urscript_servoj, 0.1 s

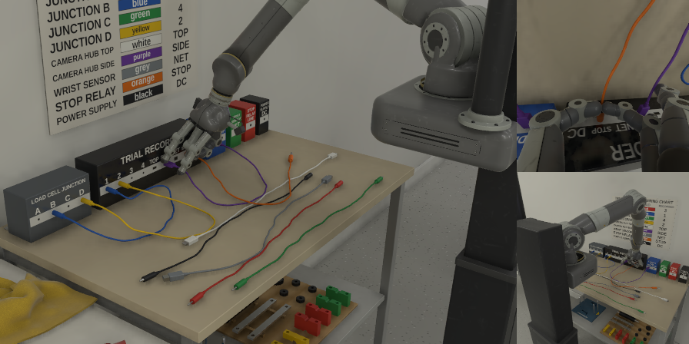R joints 24 67 27 86 -40 20 -81, 737 -5 49, 30 18 -94, -5 98 17, 0, tips 0 -14 159, 30 95 176, 0 8 161, -30 95 176. Torso joints 945. Base. Camera -388 1323 761, 52 -76 -40, -82 -58 3
servoj([0.4242, 1.1664, 0.4721, 1.5063, -0.6898, 0.3557, -1.4062])
rq_move(255)
set_thumb([0.000, -0.014, 0.159])
set_index([0.030, 0.095, 0.176])
set_middle([0.000, 0.008, 0.161])
set_ring([-0.030, 0.095, 0.176])
set_torso([0.945])
set_base([0.000, 0.000, 0.0000])

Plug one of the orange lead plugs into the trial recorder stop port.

servoj([0.4235, 1.1561, 0.4670, 1.5207, -0.6906, 0.3242, -1.3960])
set_thumb([0.000, 0.003, 0.148])
set_middle([0.000, -0.018, 0.142])
set_base([0.000, 0.000, 0.0001])
